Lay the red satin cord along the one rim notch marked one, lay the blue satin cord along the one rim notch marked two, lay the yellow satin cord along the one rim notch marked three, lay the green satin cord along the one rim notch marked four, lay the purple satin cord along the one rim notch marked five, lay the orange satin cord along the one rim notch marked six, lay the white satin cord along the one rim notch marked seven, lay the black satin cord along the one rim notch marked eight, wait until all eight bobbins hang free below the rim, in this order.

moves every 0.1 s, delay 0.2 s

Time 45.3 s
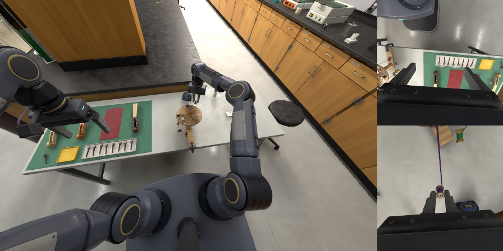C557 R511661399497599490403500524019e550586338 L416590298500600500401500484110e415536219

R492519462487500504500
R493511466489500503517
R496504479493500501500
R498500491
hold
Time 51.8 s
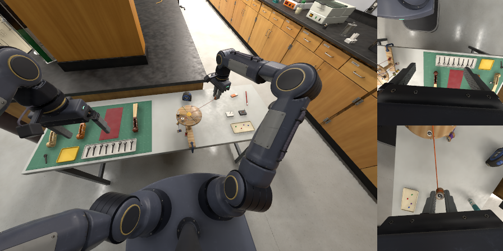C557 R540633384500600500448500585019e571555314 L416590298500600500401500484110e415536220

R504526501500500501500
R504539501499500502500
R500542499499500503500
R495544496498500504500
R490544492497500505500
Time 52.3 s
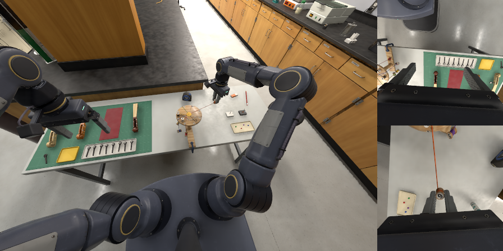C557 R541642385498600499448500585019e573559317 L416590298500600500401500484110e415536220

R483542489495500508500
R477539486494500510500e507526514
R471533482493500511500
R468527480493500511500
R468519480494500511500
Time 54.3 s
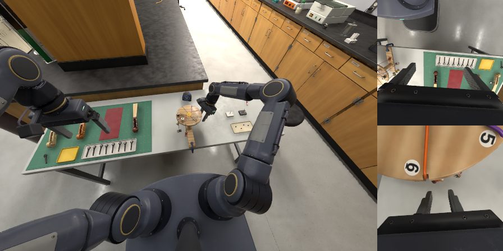C558 R521669373471594482448500585036e576576327 L416590298500600500401500484110e415536219

R503451501509497486500e485465482
R503454500510493486500e485469482
R502453500509490487500e486473482
R500450498507487489500
R493449491505484494500
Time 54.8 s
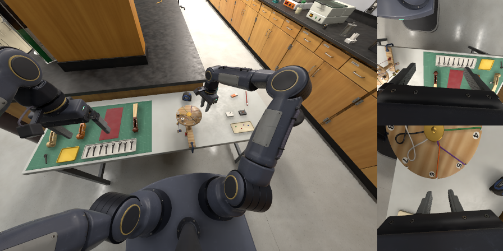C557 R523645374492600495442499582036e571559318 L416590298500600500401500484110e415536220

R485455482502482498500
R474470470500481499500
R466487461499481500500
R463501458500483500500
R464504459500485500500e493495497
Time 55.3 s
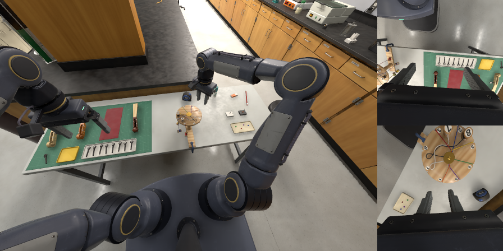C557 R516625366500600500421500561036e567549309 L416590298500600500401500484110e415536220

R470504464500489500500e493498500
R477503473499493500500
R488502484
hold
R500499498500500501500
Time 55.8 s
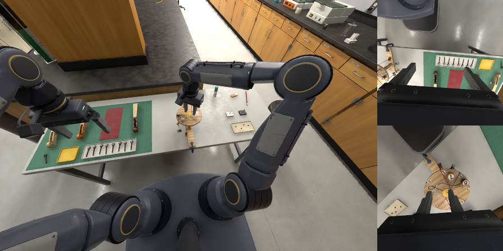C557 R501626349501600500410501543036e563546307 L416590298500600500401500484110e415536220

hold
hold
R501500500
hold
R500500499
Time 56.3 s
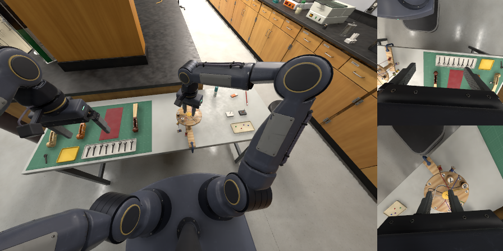C557 R500627348500600500410500543036e563546307 L416590298500600500401500484110e415536220

R492504498
R484509497
R479513497
R480513497
R487515497
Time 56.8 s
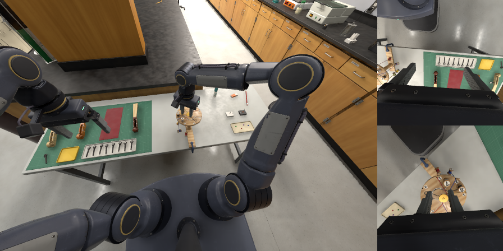C557 R496629348500600500410500543036e561547309 L416590298500600500401500484110e415536220

R495516498
R500516499
R501513499500500500479
R501507499
R501503499
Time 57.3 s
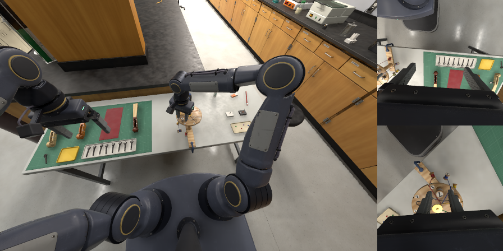C557 R491637347500600500410500543036e556549314 L416590298500600500401500484110e415536220

hold
hold
hold
R500498499
R500486499500499500495
R502472499500496500500
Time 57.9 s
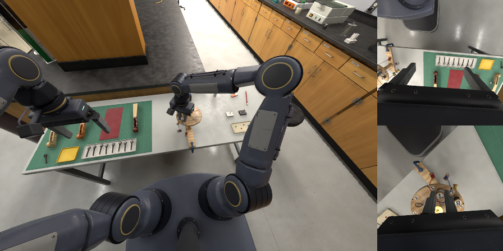C557 R491639347500600500410500543019e556550314 L416590298500600500401500484110e415536220

R511462502501487500500e514493489
R521458505500476500500
R534468508500468500500
R542480509500464500500
R545491508500464499500
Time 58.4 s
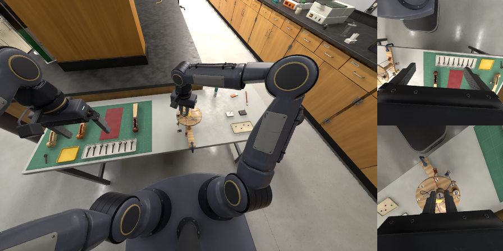C557 R495625348500600500404500527019e561547310 L416590298500600500401500484110e416536220

R544495506500463499500
R543500503500462499500
R542503500501463500500e527502484
R543508496501462500500
R543512494500463499500
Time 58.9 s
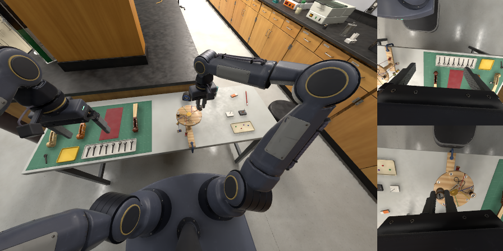C557 R516620352500600500407500464019e575546302 L416590298500600500401500484110e415536220

R543518492500464499500
R542522491500466500500
R537522490500473500500
R529518492500481499500
R517510495500490499500
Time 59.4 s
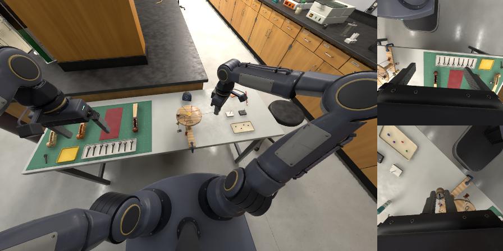C557 R536626350500600500443500418019e586546291 L416590298500600500401500484110e415536220

R506503497
hold
hold
R501499499
hold
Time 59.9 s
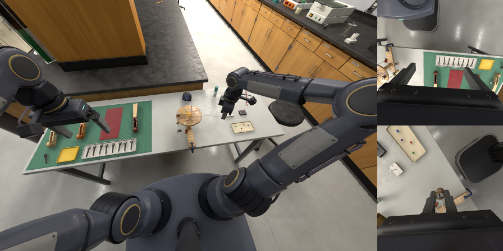C557 R546632347500600500463500407019e589546288 L416590298500600500401500484110e415535220

hold
R503513498501500501500e506505503
R505527497
R504539498501500502500
R500543499501500503500
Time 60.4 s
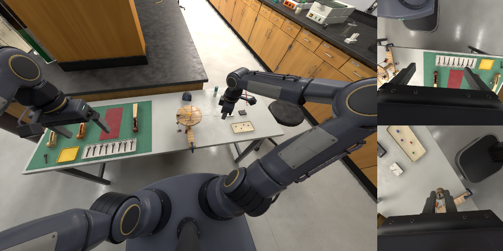C557 R546634347500600500463500407019e590547289 L416590298500600500401500484110e415536220

R494544500501500505500
R487544501502500508500
R479542503503500511500e513529522
R473538505504500514500
R467532506504500516500
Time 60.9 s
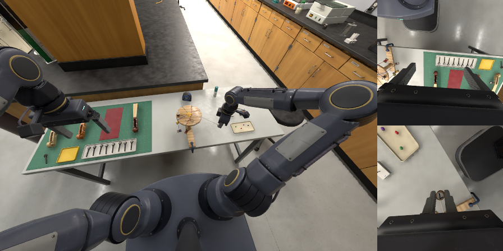C557 R545656348492600501463498407019e595556297 L416591298500600500401500484110e415536220

R463526507504500516500
R463518507504500515500
R467511507504500513517
R480504504
R491500501501500503500
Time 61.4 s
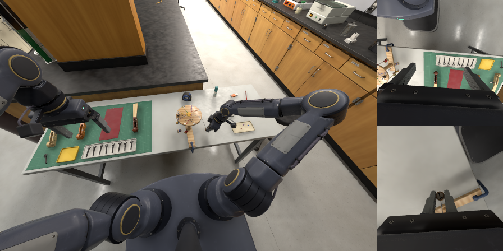C557 R528671351467594507464495407019e599572308 L416590298500600500401500484110e415536220

hold
hold
hold
hold
hold
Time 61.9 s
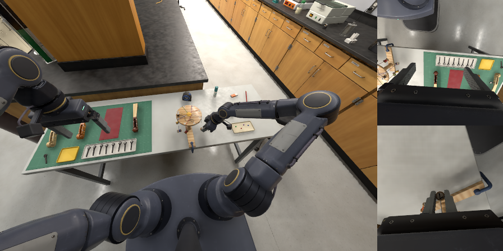C557 R523672352460591509465494407019e599574310 L416590298500600500401500484110e415536220

hold
hold
hold
hold
hold
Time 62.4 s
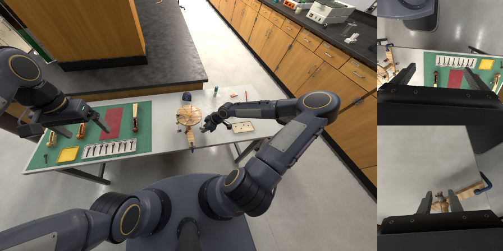C557 R523672352460591509465494407036e599574310 L416590298500600500401500484110e415536220

R507488497
R513476496500500499500e509488481
R513462495499500493500e499475480
R510454496497501487500
R506450497493509482500
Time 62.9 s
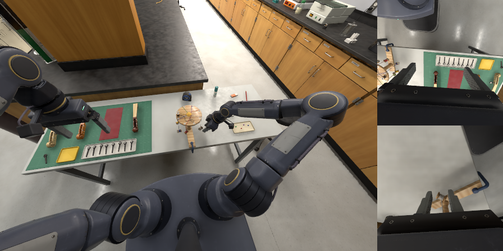C557 R525669352461591509464494407036e601572306 L416590298500600500401500484110e415536220

R503453498491518480500
R502456499491525482500
R501458499493530485500
R500462499495534490500
R496465500497534495500e485487495
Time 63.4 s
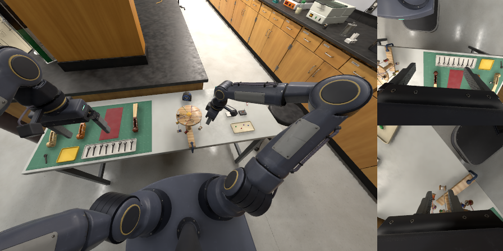C557 R529645351489599503444497417036e588553301 L416590298500600500401500484110e415536220

R489470503498535498500e488492499
R481476505499535500500e486495505
R475486507500535500500e483498511
R472493508500535500500e481501515
R470499509500535500500e478504518
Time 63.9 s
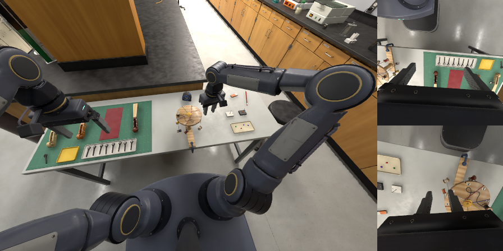C557 R526629352500600500409500459036e579547300 L416590298500600500401500484110e415535220

R468502510500536501500e477505519
R467503510500536501500e475505519
R466504510500536500500e473505518
R464504511500534500500e470507518
R462505511501533500500e468509518
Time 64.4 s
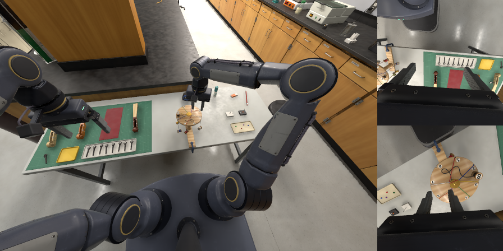C557 R509628357500600500404500527036e568548309 L416590298500600500401500484110e415536220

R464504510501528500500
R471503508501520501500
R484501505500510501500
hold
hold
